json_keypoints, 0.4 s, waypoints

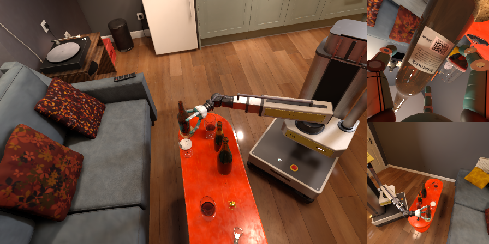R 517 -572 119, 96 -25 -10, 25 97 1, 136, tips 0 -76 147, 66 38 146, -66 38 147. Camera 1068 56 1150, -41 -48 -77, -65 75 -13
{"arm": {"points": [401.5, -542.5, 131.7, 497.6, -647.9, 119.1, 536.6, -496.7, 119.9], "thumb": [0.0, -75.9, 146.7], "index": [65.8, 38.1, 146.4], "middle": [-65.9, 38.3, 146.6]}}

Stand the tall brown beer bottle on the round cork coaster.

{"arm": {"points": [340.9, -526.4, 131.6, 437.1, -631.8, 118.8, 476.1, -480.5, 119.8], "index": [65.7, 38.2, 146.5], "middle": [-65.7, 38.4, 146.7]}}
